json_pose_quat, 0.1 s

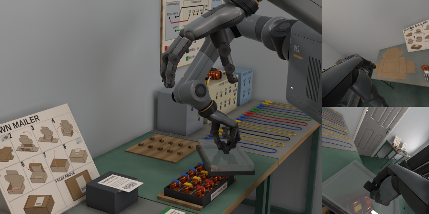R 250 -301 129, -4 -1 -100, -100 1 4, 10, tips 16 33 123, 25 59 124, 6 59 124, -13 42 56. L 493 352 503, 0 0 -100, -100 0 0, 96, tips 17 13 122, 29 -106 123, 6 -107 125, -18 -107 121. Base. Camera 690 1203 687, -14 -95 -27, -99 14 1
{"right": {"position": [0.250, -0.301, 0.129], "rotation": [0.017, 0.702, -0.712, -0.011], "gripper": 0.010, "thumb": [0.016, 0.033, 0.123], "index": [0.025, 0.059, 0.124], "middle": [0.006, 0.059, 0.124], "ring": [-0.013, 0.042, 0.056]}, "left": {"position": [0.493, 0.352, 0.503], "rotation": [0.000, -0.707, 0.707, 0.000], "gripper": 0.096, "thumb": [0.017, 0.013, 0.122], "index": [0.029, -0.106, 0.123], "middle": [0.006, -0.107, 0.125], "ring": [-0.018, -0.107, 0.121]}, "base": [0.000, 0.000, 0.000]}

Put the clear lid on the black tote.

{"right": {"position": [0.272, -0.266, 0.128], "rotation": [0.012, 0.603, -0.797, -0.015], "gripper": 0.000, "thumb": [0.020, 0.063, 0.110], "index": [0.024, 0.042, 0.117], "middle": [0.006, 0.043, 0.116]}}
